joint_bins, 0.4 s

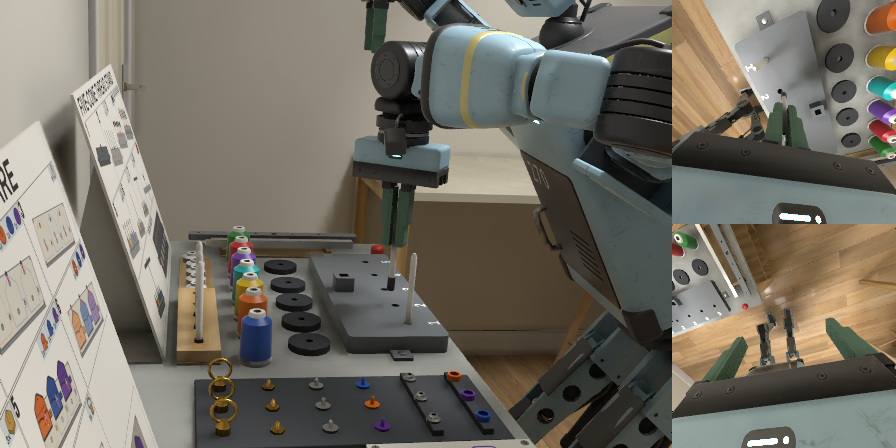R joints 160 34 -90 100 -52 105 -109, 406 -148 336, 0 0 -100, 0 -100 0, 110. L joints 148 66 -110 123 -77 90 -63, 413 311 116, 0 0 -100, 88 -48 0, 6. Torso joints 382. Base. Camera 573 1288 383, -8 -96 -25, -100 7 7

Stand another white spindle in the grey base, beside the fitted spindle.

128 128 128 128 128 128 128 255 127 131 128 134 126 127 131 1 128 128 128 128
